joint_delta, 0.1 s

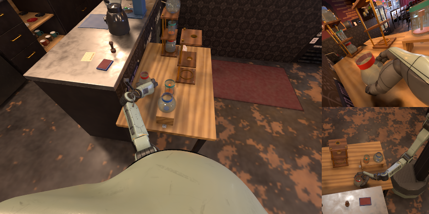R joints -39 22 77 -55 -59 133, 733 329 36, 75 43 -50, 50 -87 0, 82, tips 19 6 149, 31 107 150, 8 107 150, -13 49 76. Torso joints 506. Camera 99 21 735, 55 17 -82, 29 -96 0

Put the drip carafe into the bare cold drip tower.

R501500512506494489485t501521499i500488500m499490499r500500498
